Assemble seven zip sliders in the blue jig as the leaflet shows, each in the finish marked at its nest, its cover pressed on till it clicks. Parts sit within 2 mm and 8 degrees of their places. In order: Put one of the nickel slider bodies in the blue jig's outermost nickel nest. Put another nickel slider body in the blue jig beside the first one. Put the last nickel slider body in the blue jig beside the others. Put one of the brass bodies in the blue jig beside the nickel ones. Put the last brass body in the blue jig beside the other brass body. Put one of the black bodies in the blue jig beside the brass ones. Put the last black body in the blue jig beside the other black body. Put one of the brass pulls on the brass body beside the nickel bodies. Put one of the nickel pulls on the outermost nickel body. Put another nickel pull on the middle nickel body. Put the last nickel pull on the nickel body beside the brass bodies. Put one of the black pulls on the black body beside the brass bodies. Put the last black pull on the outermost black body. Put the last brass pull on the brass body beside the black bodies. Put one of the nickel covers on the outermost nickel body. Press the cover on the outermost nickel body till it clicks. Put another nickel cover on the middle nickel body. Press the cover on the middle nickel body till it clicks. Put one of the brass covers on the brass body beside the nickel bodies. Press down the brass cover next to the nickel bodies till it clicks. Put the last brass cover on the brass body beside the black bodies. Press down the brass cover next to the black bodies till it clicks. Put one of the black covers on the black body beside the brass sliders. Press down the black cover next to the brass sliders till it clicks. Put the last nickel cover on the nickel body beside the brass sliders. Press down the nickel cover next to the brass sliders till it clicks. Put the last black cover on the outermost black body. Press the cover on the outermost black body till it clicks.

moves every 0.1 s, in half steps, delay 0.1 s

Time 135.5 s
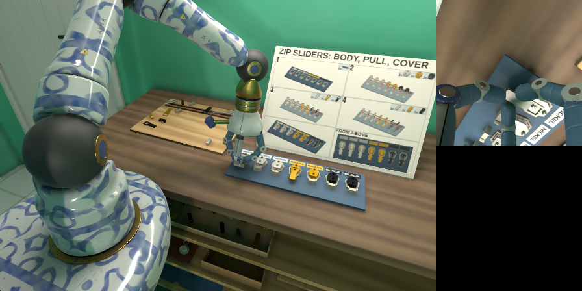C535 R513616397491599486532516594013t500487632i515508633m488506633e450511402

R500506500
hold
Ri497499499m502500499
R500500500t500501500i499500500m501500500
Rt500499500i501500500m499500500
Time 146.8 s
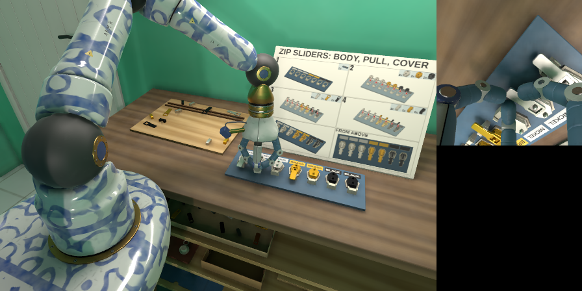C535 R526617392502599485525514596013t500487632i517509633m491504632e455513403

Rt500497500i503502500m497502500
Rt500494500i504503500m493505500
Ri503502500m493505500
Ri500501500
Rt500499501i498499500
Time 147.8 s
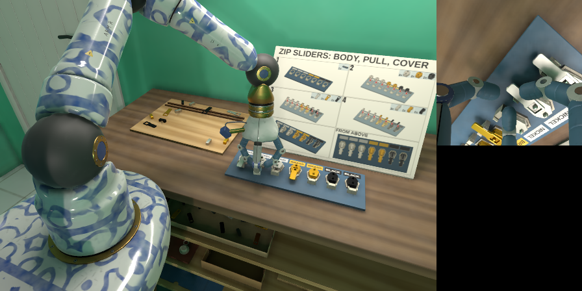C535 R526617392502599485525514596026t500479633i519511633m482510632e454512402

R488474525499484502500t500491500i507504500m492504500
R477476549496468503500t500491500i507504500m492504500
R468484571494454504500e457502506
R460492587493446505500
R458498595493442505500i501501500m499501500
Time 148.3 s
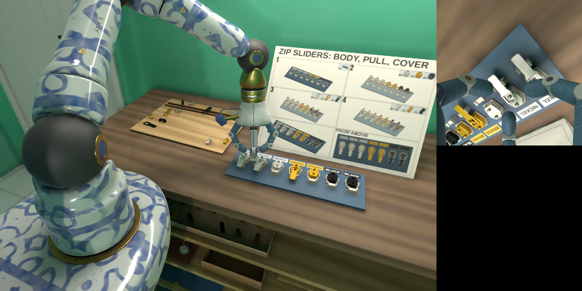C535 R521611402504598483502517599042t500470633i525514633m475514632e448510402

R461498594493442505500
R467500595494442508500e485518513
R476500600495442511500e498526517
R489500601495442511500
R502500601496442509500
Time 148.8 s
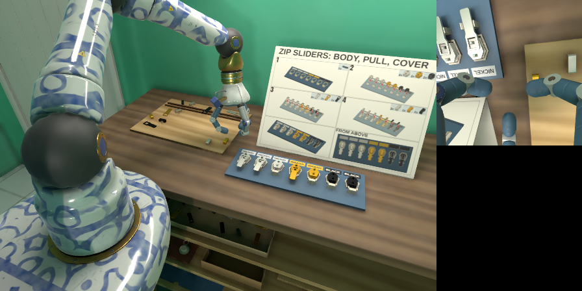C535 R511611432508597479444522580045t500470633i526515633m474515632e443517406

R516502601497444512500
R524502598498444513500
R527502591500444513500e564560520
R524502583498444514500
R520506565498452513500
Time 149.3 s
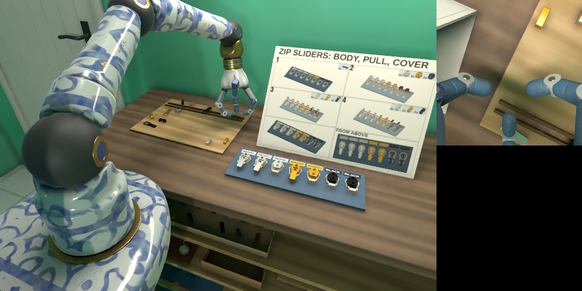C535 R514611456509597479411517542045t500470633i526515633m474515632e456529411

R516506545501464512500
R511502523502480505500
R506502505
hold
R500498500502502501500
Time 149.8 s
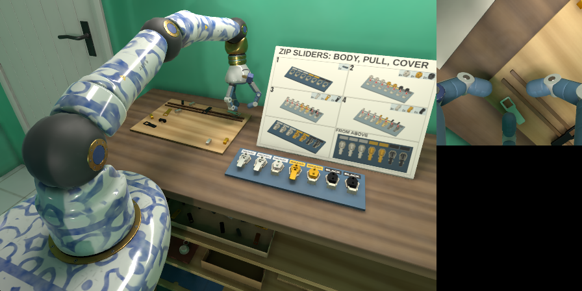C535 R517612467508598480402511515045t500470633i526515633m474515632e467541412

hold
R503502499
R503514499
R504526500502500501500
R504528500503500499500
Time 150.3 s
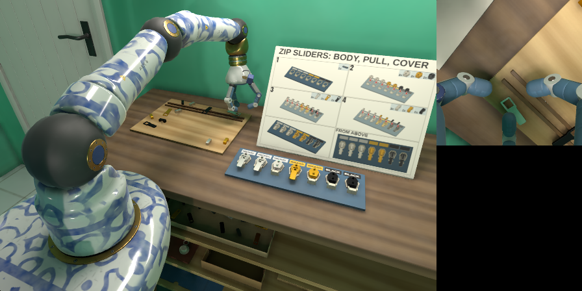C535 R517614467507598481402510515045t500470633i526515633m474515632e468542412

R504526497
R501520498
R499512502
R497506507
R497502512
